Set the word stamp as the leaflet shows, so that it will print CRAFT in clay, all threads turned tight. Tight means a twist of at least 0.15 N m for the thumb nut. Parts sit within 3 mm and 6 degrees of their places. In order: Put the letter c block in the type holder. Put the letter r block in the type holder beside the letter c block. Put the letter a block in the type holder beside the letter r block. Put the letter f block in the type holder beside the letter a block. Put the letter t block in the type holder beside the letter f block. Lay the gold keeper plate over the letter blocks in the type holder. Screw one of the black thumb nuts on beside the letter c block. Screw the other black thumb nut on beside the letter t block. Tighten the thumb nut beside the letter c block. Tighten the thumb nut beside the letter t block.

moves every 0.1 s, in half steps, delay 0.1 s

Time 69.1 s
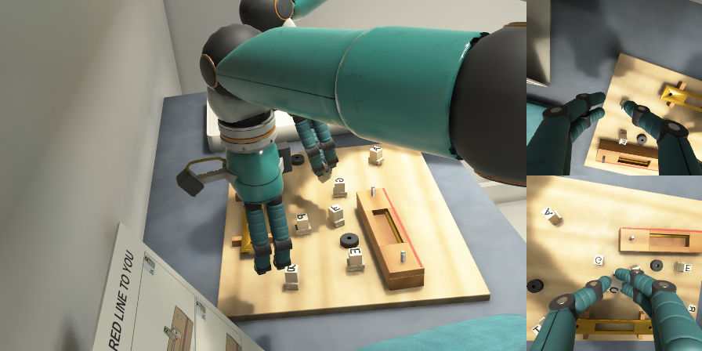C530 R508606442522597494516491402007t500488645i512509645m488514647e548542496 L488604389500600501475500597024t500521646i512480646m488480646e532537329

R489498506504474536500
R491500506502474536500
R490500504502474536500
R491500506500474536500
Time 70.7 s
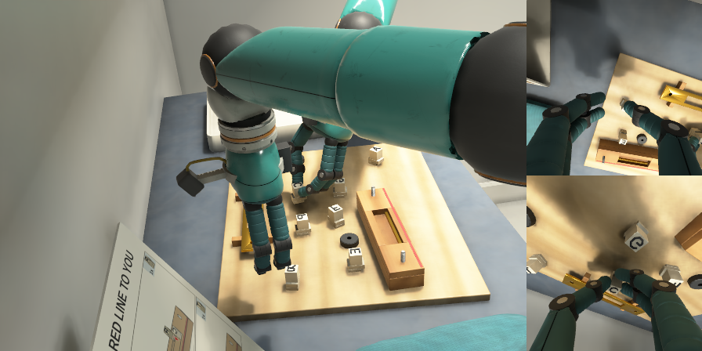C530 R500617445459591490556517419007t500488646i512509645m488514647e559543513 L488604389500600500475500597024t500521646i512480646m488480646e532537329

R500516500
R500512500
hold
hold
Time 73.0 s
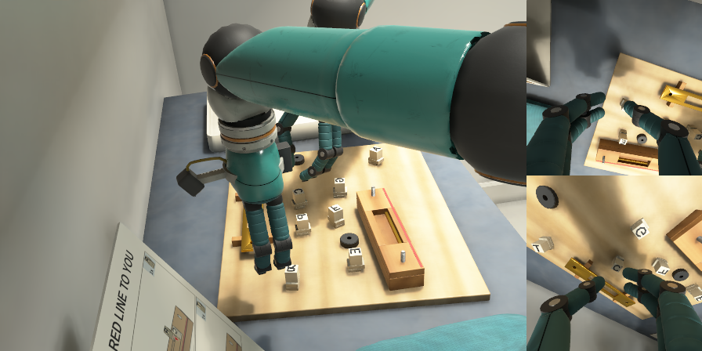C530 R500608444472595488573513433024t500479646i512519646m488520647e559540511 L488604389500600500475500597024t500521646i512480646m488480646e532537329

R488500492520446474500
R490510492521450478500e463502439
R493516493518460485500e471502448
R495524497513476492500e483510471
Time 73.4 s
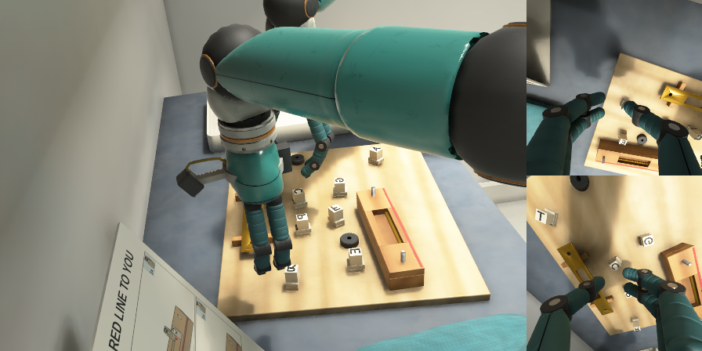C530 R498607443496600495595502467024t500479646i512519646m488520647e551541500 L487604389500600500475500597024t500521646i512480646m488480646e532537329

R500524500506488497500
R500514502
hold
hold
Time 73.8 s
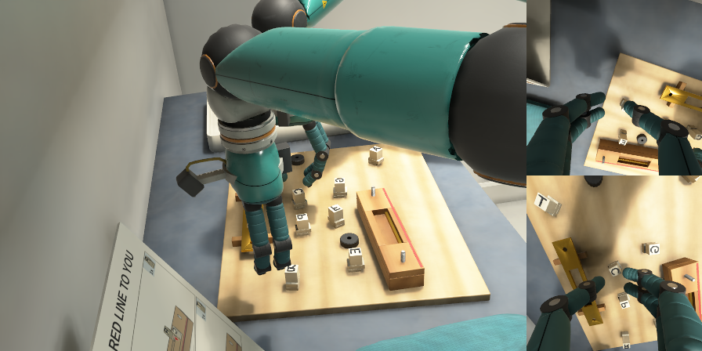C530 R498611442500600500598500479024t500479646i512519646m488520647e548543496 L487604389500600500475500597024t500521646i512480646m488480646e532537329

hold
R500516498
R499530496
R499536496
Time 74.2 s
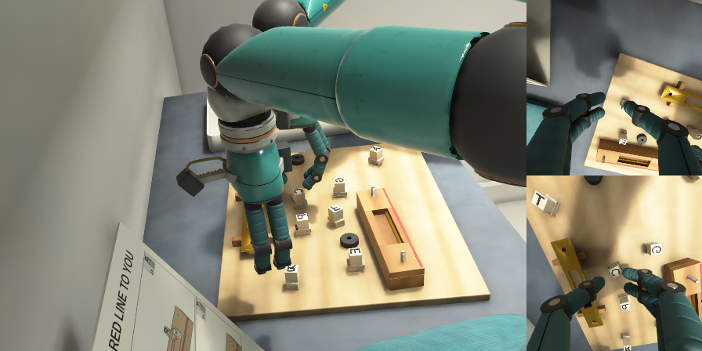C530 R498613442500600500598500479024t500479646i512519646m488520647e548543496 L488604389500600500475500597024t500521646i512480646m488480646e532537329

R500532498
R500522500
hold
hold
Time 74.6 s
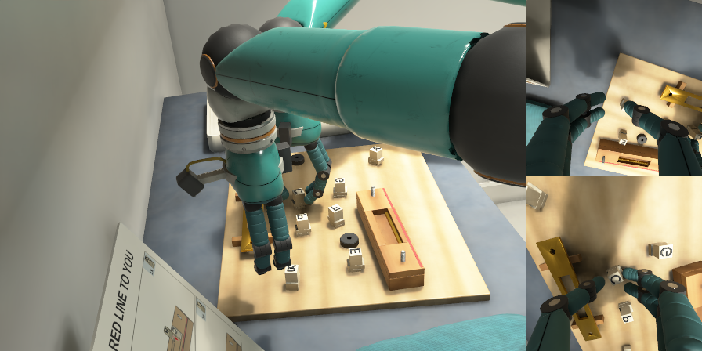C530 R497619442500600500598500479024t500479646i512519646m488520647e547546496 L488604389500600500475500597024t500521646i512480646m488480646e532537329

hold
Rt500506500i500496501m500494500
hold
Ri500495500m500494500
Rt500506500i500494500m500494500
Rt500505500i500494500m500494500
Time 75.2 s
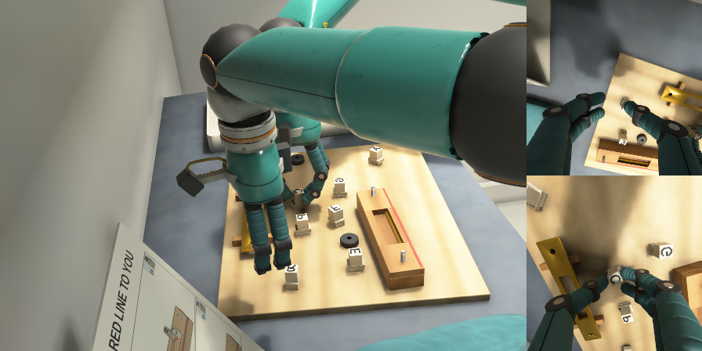C530 R497619442500600500598500479013t500485646i512515647m488515647e547546496 L488604389500600500475500597024t500521646i512480646m488480646e532537329

Rt500503499i500497499m500497499
Rt500505497i500495497m500497498
hold
R500492500t500507498i500493498m500496499
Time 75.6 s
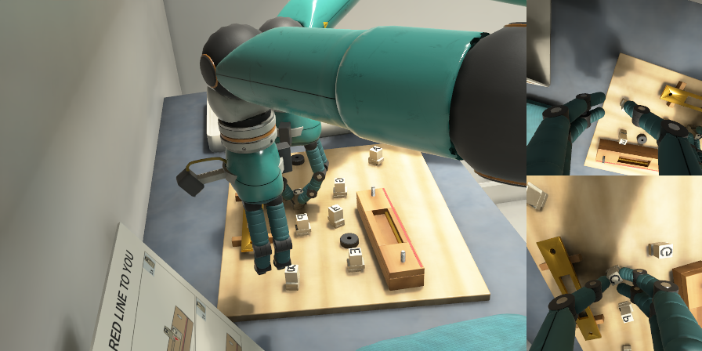C530 R497619442500600500598500479009t500487646i512514647m488510646e547546496 L488604389500600500475500597024t500521646i512480646m488480646e532537329

R500478500i500492498
R509462494500502500500t500505499
R527450481502506498500i500491497
R552446463501512496500
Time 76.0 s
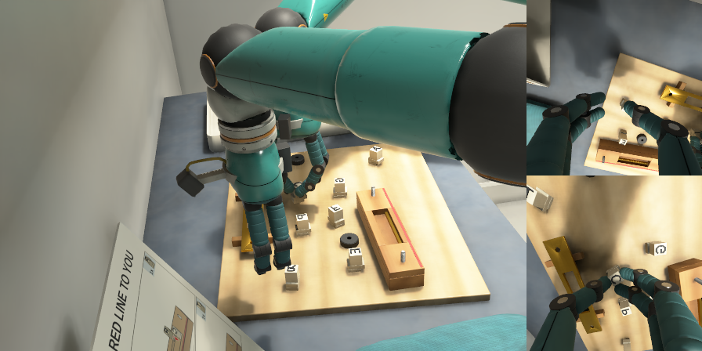C530 R499613441500600500598500478006t500488646i512515647m488507645e548543496 L487604389500600500475500597024t500521646i512480646m488480646e532537329

R578454444501518496500
R590470436501522496500e505462481
R594486435501522494500
R580498446501520494500
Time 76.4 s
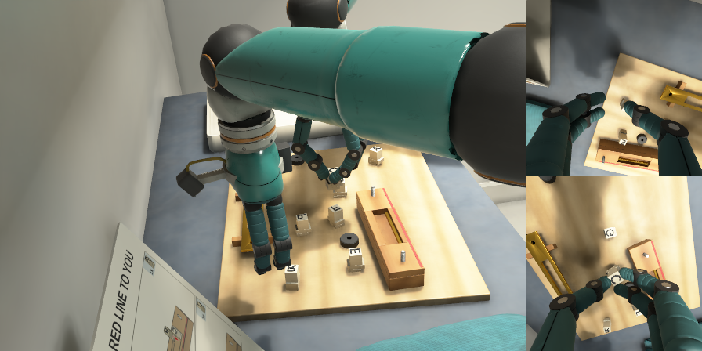C530 R516604429503600501594498465005t500488646i512515647m488506645e549535492 L488604389501600500475500597024t500521646i512480646m488480646e532537329

R554504462501514494500
R529506479
R511504492
hold
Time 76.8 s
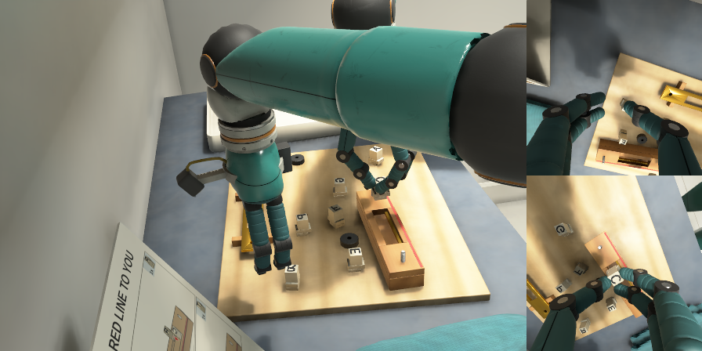C530 R526605422506600501590495457005t500488646i512515647m488506645e548534489 L488604389500600500475500597024t500521646i512480646m488480646e532537329

R500500500
hold
R498502498500500498500
R497506494499498496500
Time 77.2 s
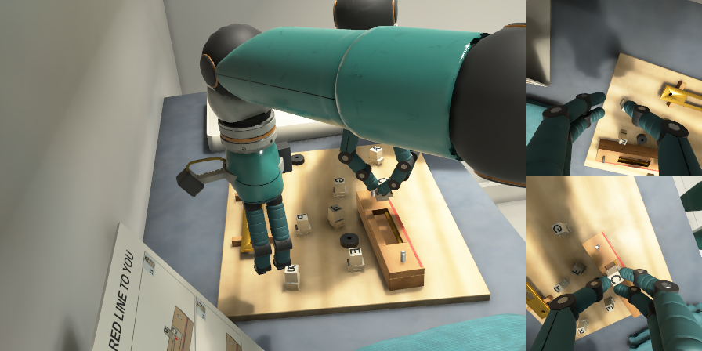C530 R526605421507600501590495457005t500488646i512515647m488506645e548534489 L488604389500600500475500597024t500521646i512480646m488480646e532537329

R495512493501498492500
R493518495500500486500
R494520499501500484500
R494522503502500486500
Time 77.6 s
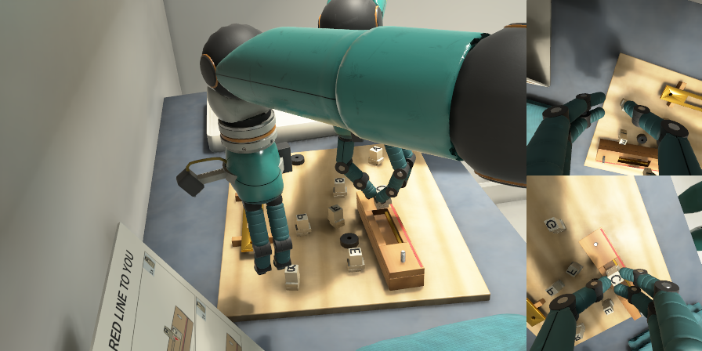C530 R525608420514599501590487458005t500488646i512515647m488506645e547537487 L488604389500600500475500597024t500521646i512480646m488480646e532537329

R496520503500500490500
R498516500
R498510500
R497504505
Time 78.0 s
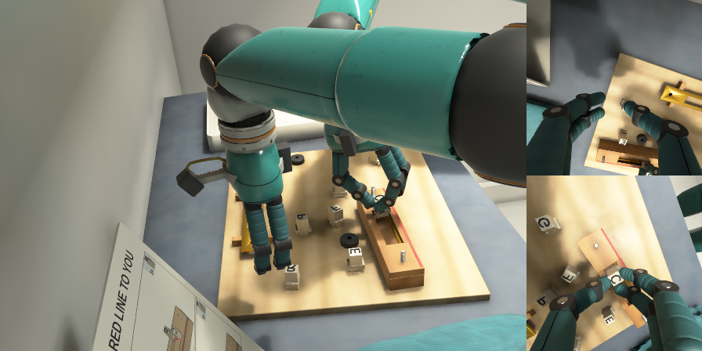C530 R525612421521598501589482458005t500488646i512515647m488506645e545541486 L488604389500600500475500597024t500521646i512480646m488480646e532537329

R497502505
R498502502500500502500
R502502502501500506500
R504504501500500514500
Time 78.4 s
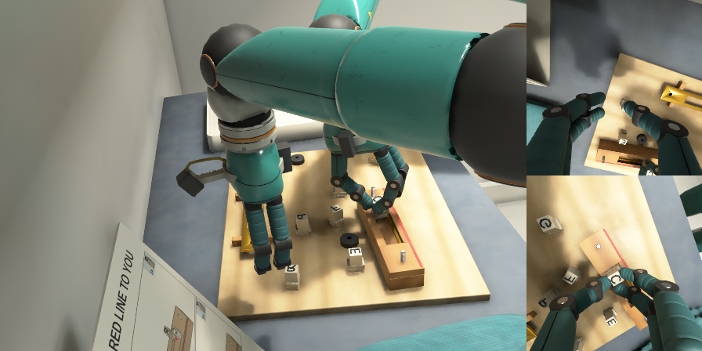C530 R524613421520598502589483458005t500488646i512515647m488506645e545541486 L488604389500600500475500597024t500521646i512480646m488480646e532537329

R506506499499500516500
R504508499498500513500
R502508500499500508500
L500500500
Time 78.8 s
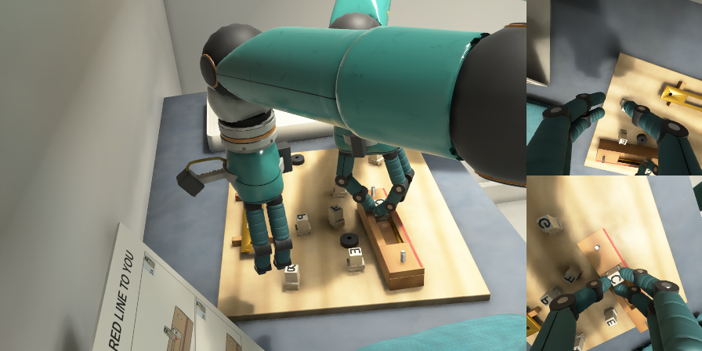C530 R525614421509600501590492458005t500488645i512515647m488506645e546540488 L488604389500600500475500597024t500521646i512480646m488480646e532537329

hold
hold
Rt500503499i500494498 L514512520
Rt500501500i500498500 L527526538
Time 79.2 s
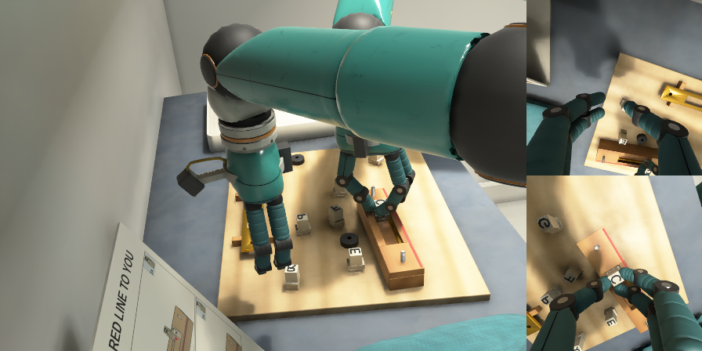C530 R525614421509600501591493458005t500488645i512515647m488506645e546539488 L489605390500600501475500597024t500521646i512480646m488480646e532537330

Rt500499500i500501500m500501500 L533532547e494504523
Rt500498500i500502500m500503500 L530530544e495500527
Rt500496500i500503499m500504500 L519518527
R500500502t500495500i500504499m500505500 L508506509
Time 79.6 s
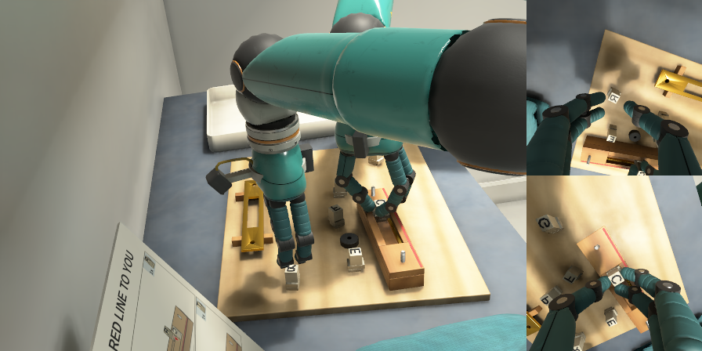C530 R525614421509600501591493458009t500487646i512517648m488508645e546539488 L495611398501600500475500597024t500521646i512480646m488480646e531538334

R500488502t500493500i500506499m500510501
R501476508500504500500i500503500m500509501
R505468530498516502500i500501500m500508501
R512466555499530504500i500499500e534472555
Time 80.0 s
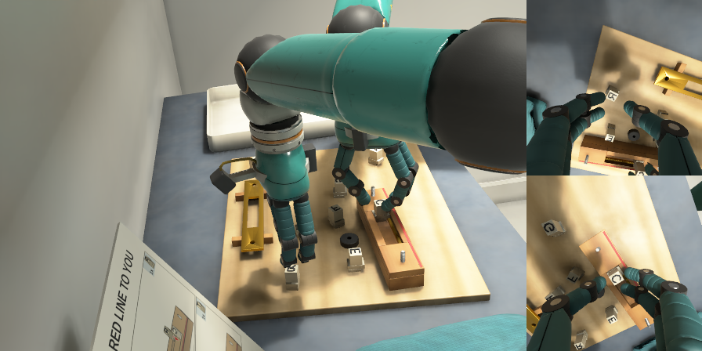C530 R525611423509600501589493456022t500480646i512521647m488517646e547538489 L495611399500600500475500597024t500521646i512480646m488480646e531538334

R518476582501544504500e547472573
R519486600501552504500
R521490608501556506500
R523492608503558506500
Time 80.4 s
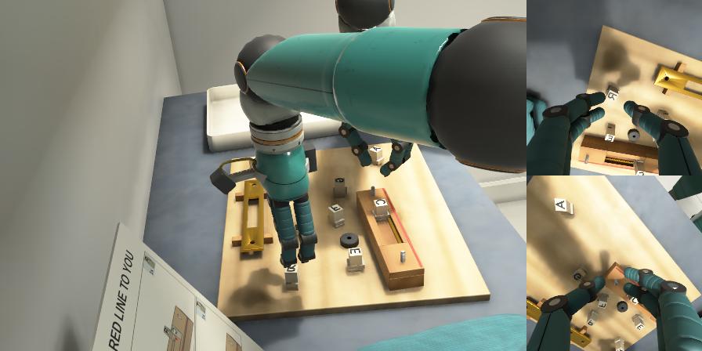C530 R529606441505600498570496429024t500479646i512521647m488520646e557533505 L495611399501600500475500597024t500521646i512480646m488480646e531538334

R522492602503556504500
R518492594503550504500
R512494571503538504500
R508496545502524502500e534496522
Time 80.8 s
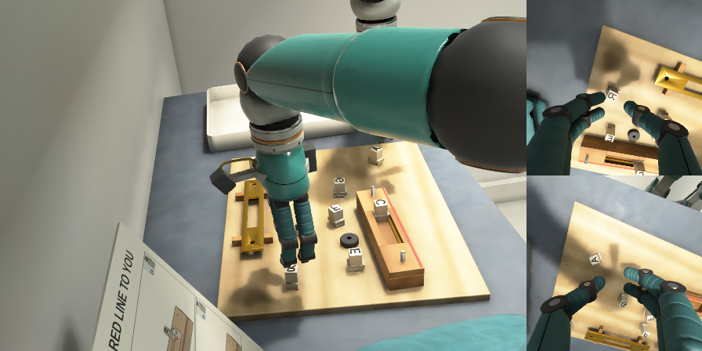C530 R533605463500600499537499407024t500479646i512521647m488520646e573533522 L495611399500600500475500597024t500521646i512480646m488480646e531538334

R503498520502510500500
hold
R500500500
hold
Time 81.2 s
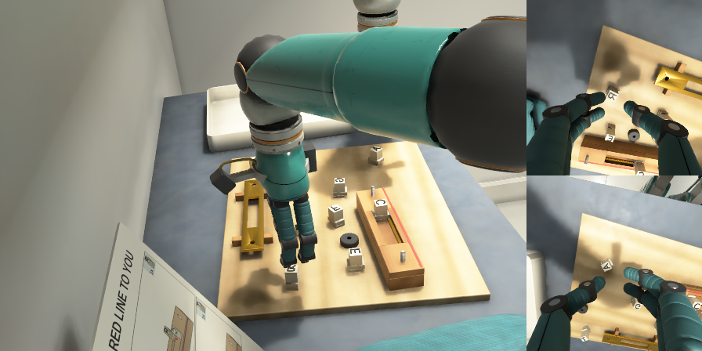C530 R534604467500600500530500405024t500479646i512521647m488520646e578533526 L495611399501600500475500597024t500521646i512480646m488480646e531538334

L500502500
L504510499
L506520499500502500500
L504524499
L500524500
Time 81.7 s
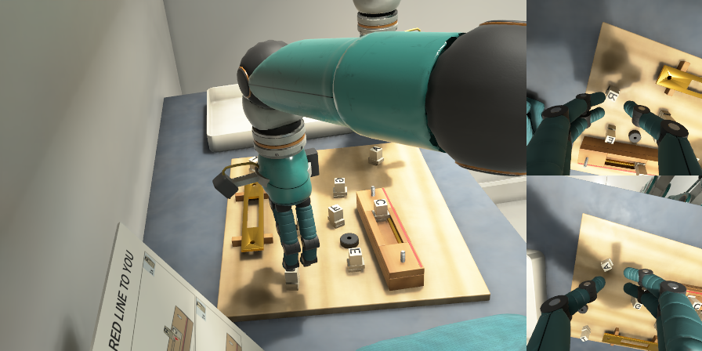C530 R534604467500600500530500405024t500479646i512521647m488520646e578533526 L495613399500600500476500597024t500521646i512480646m488480646e531538334

L500526500
L500524500
L500514500
hold
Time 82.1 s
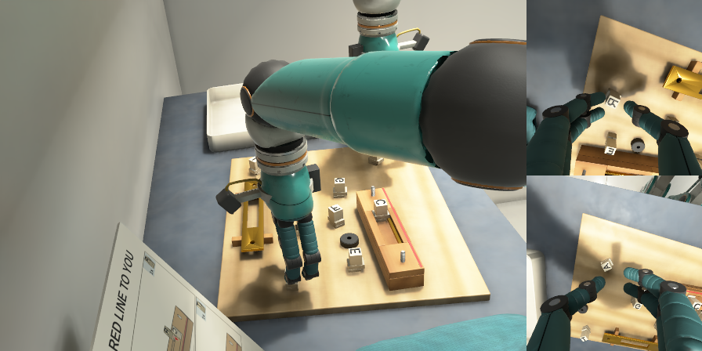C530 R534604467500600500530500405024t500479646i512521647m488520646e578533526 L496618399501600500476500597024t500521646i512480646m488480646e530541334

hold
Lt500495500i500504500m500503500
Lt500494500i500505500m500504500
Lm500504500
Lt500494500i500505500m500504500
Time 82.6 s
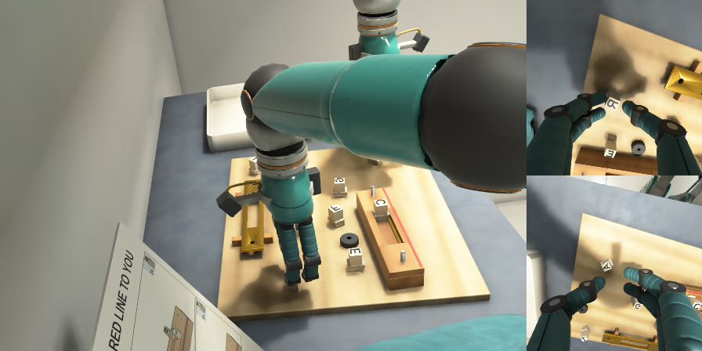C530 R534604467500600500530500405024t500479646i512521647m488520646e578533526 L495619399500600500476500597018t500518646i512483647m488482646e530541334

Lt500494500i500505500m500504500
Li500505500m500504500
Lt500500499i500500499m500504500
Lt500498499i500502499m500502500
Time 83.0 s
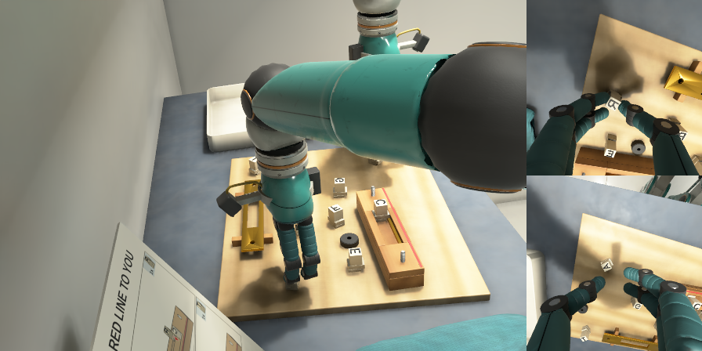C530 R534604467500600500530500405024t500479646i512521647m488520646e578533526 L495619399500600500476500597010t500513646i512486647m488487646e530541334

Lt500494497i500505498m500501499
Lt500492497i500507498m500502499
L500498500
L500488500t500494498
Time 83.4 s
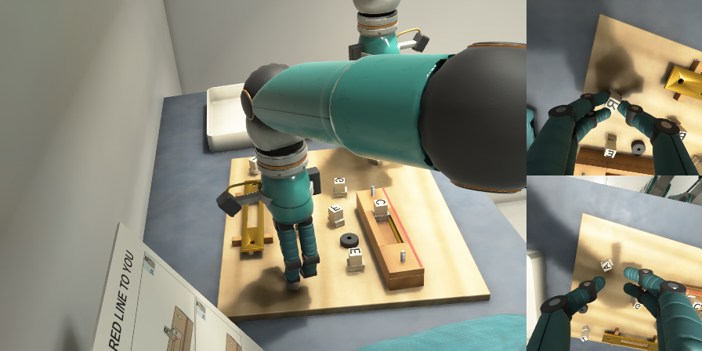C530 R534604467500600500530500405024t500479646i512521647m488520646e578533526 L495619399500600500476500597008t500512645i512485647m488489646e530541334

L502474502500502500500i500508498
L513460506498512500500
L529450515498528500500
L552448530498554502500
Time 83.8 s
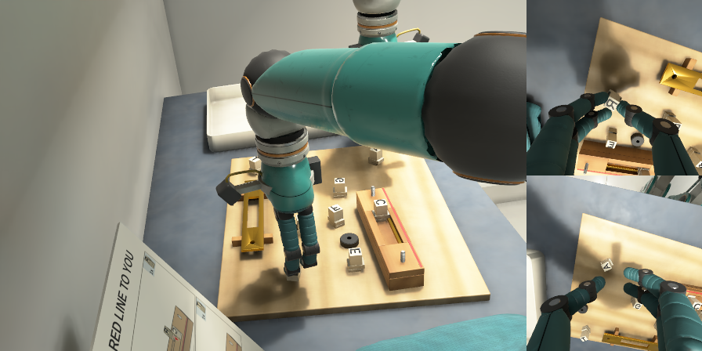C530 R534604467500600500530500405024t500479646i512521647m488520646e578533526 L497612399500600500482500598007t500511645i512485648m488490645e531538334

L572456542496578503500
L587472548496590503500
L590488551496594503500e503484528
L587498548496592503500e501488530
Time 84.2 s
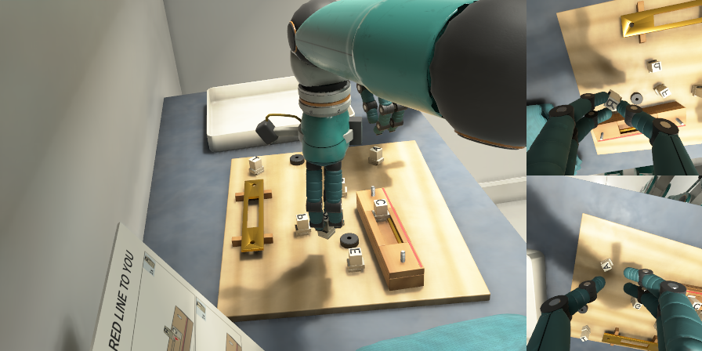C530 R534604467500600500530500405024t500479646i512521647m488520646e578533526 L514605408497600498539503592007t500511645i512485648m488490645e532533338

L581500545499584504500e499496529
L560502532500562502500e500496522
L538504520500538500500e498502514
L518502509500518500500e499502506
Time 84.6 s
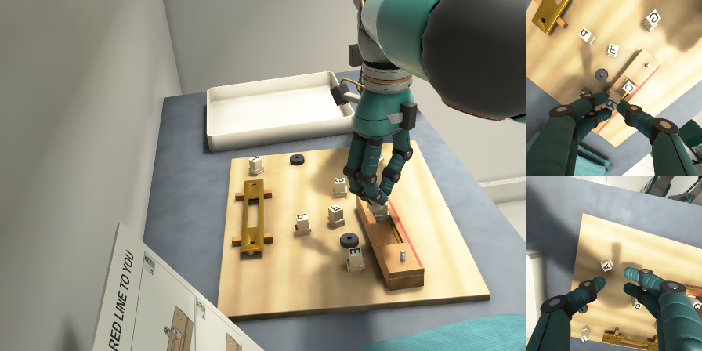C530 R534604467500600500530500405024t500479646i512521647m488520646e578533526 L529605416494600499581505558007t500511645i512485648m488490645e532532343

hold
Lt500496499i500509497
hold
L498502500
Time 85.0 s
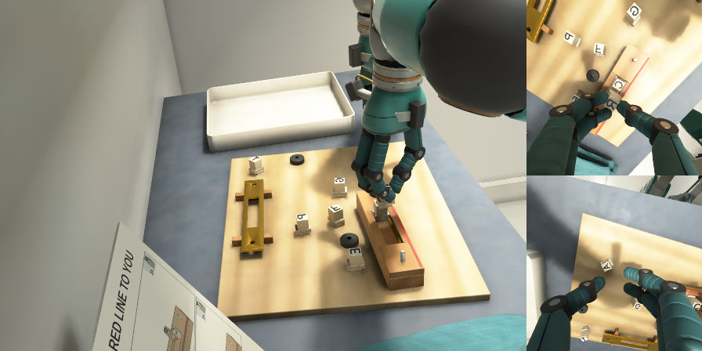C530 R534604467500600500530500405024t500479646i512521647m488520646e578533526 L530605417494600500584505554007t500511645i512485648m488490645e532532343

L498514498500498498500
L498524498501496496500
L496526499501496492500
L494522501500498490500
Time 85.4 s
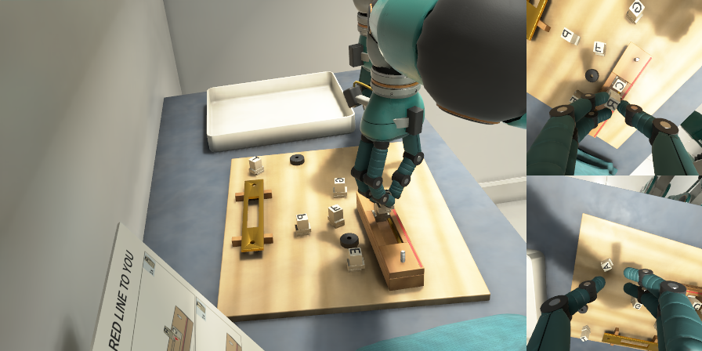C530 R534604467500600500530500405024t500479646i512521647m488520646e578533526 L530608417495600500583504555007t500512646i512485648m488490645e531534343

L496518501501500492500
L498514502
L499508504
L497504507
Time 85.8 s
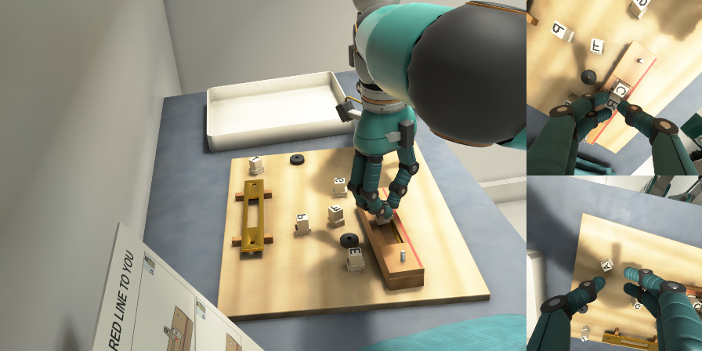C530 R534604467500600500530500405024t500479646i512521647m488520646e578533526 L529612417501600500583499556007t500512646i512485648m488490645e530538343

hold
L498502502501500504500
L502504502500500512500
L506506501499500516500
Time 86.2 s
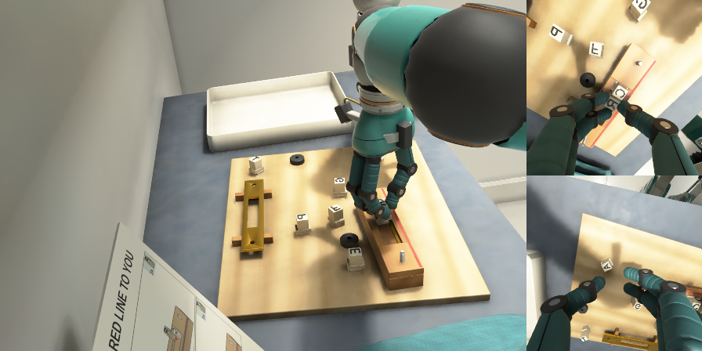C530 R534604467500600500530500405024t500479646i512521647m488520646e578533526 L529612418500600501583500556007t500512646i512485648m488490645e530538344

L506510501498500514500
L504510501500500510500
L502506502499500506500
L502502500
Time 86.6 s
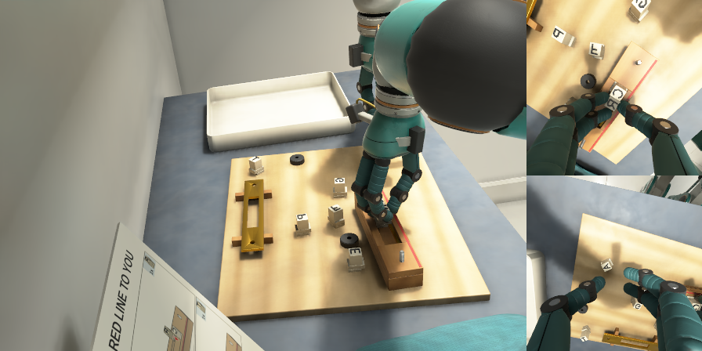C530 R534604467500600500530500405024t500479646i512521647m488520646e578533526 L529614418489599500582509556007t500512646i512485648m488490645e530536346

hold
hold
R496526515500502500500 Lt500497499i500506498
R495548527500504500500 Lt500499500i500502499
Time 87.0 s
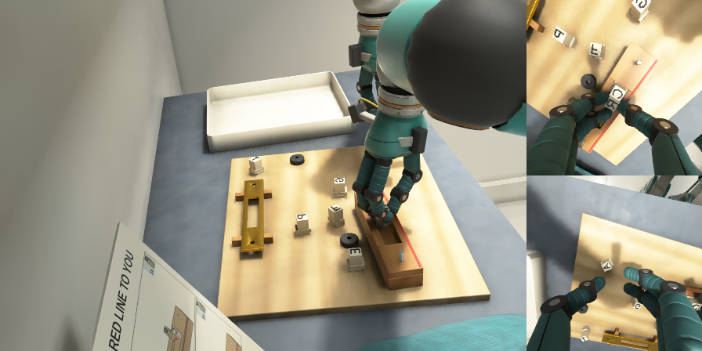C530 R534604467500600500530500405024t500479646i512521647m488520646e578533526 L529614418488599499582510556007t500512646i512485648m488490645e530536346

R496538521 Lt500501500i500499500m500499500
Lt500502500i500498500m500497500
R500500500 Lt500504500i500497500m500496500
R500500500 L500500500t500505500i500496500m500495500
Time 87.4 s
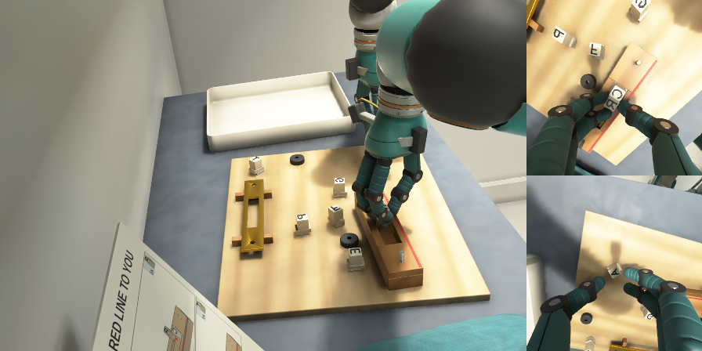C530 R533611470500600500529500404024t500479646i512521647m488520646e578536527 L529614418488599499582510556009t500513646i512483648m488489645e530536346

L498486498t500512500i500490499m500488501
L493472493500496500500i500493499m500490501
L476460476500486498500i500496499m500492501
L456456455499476496500e511478456
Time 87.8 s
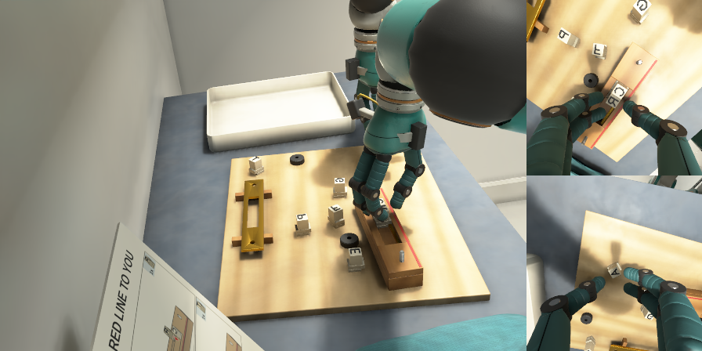C530 R533611470500600500529500404024t500479646i512521647m488520646e578536527 L528611417489599499581510558030t500524646i512475647m488478646e531534343

L436462436501466496500e512482443
L424470422501458496500m500499500
L419476417499454496500
L419474417499456496500
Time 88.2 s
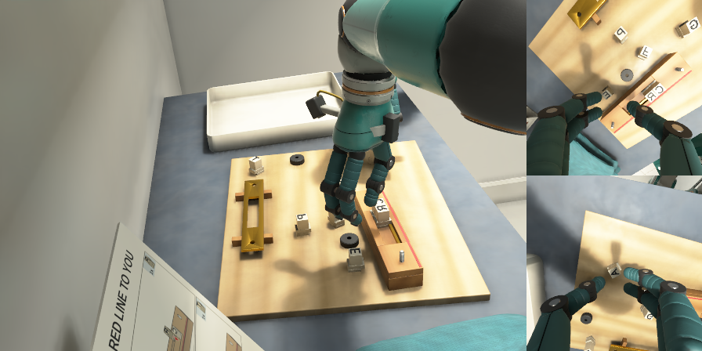C530 R533611470500600500529500404024t500479646i512521647m488520646e578536527 L516603405492600497566507575032t500526646i512475647m488476646e533532333

L421474416501456496500
L421474416501456496500
L421476420501456496500
L428478425501460496500e507498483
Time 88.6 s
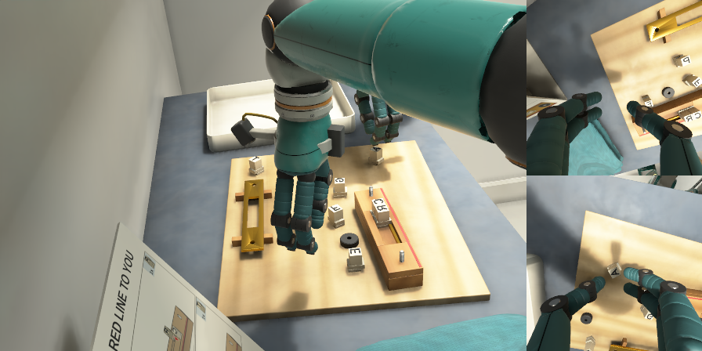C530 R533611470500600500529500404024t500479646i512521647m488520646e578536527 L497597385497600496534504594033t500526646i512475647m488476646e536533321

L445484442502470498500
L465488463500480500500
L483494483
hold
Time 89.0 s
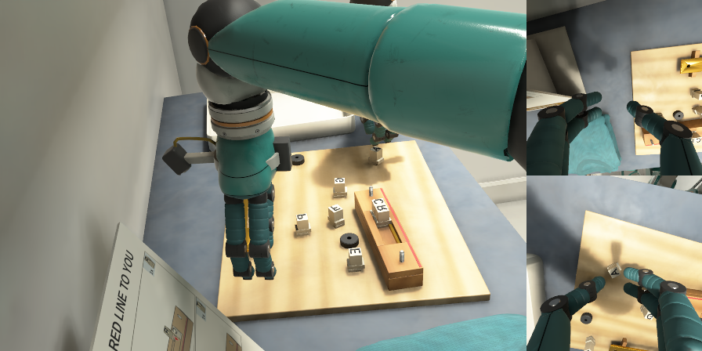C530 R533611470500600500529500404024t500479646i512521647m488520646e578536527 L486594374500600497515503599033t500526646i512475647m488476646e536533320

L500500502500500500500
hold
R500502500
R496510501
R492520501
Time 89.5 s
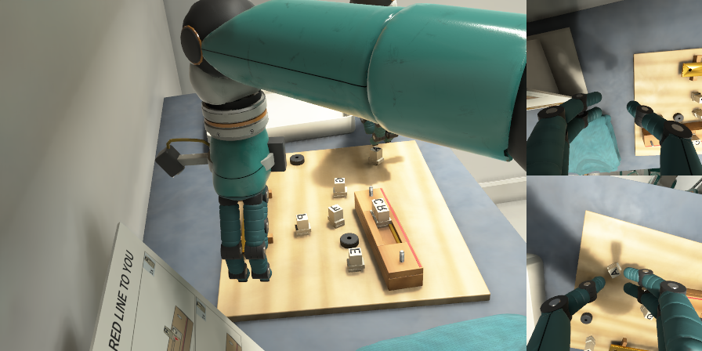C530 R533611470500600500529500404024t500479646i512521647m488520646e578536527 L486594374500600497514503599033t500526646i512475647m488476646e536533320

R494524499
R498524498
R500524500
R500524500
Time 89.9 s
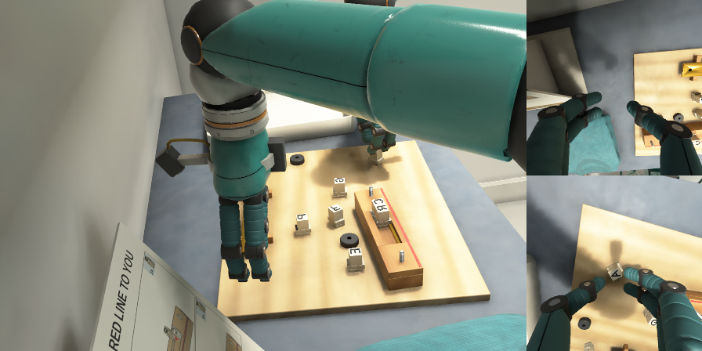C530 R532616470500600500529500404024t500479646i512521647m488520646e576538527 L486594374500600497515503599033t500526646i512475647m488476646e536533320

R500514500
hold
hold
Rt500504500i500495500m500496500
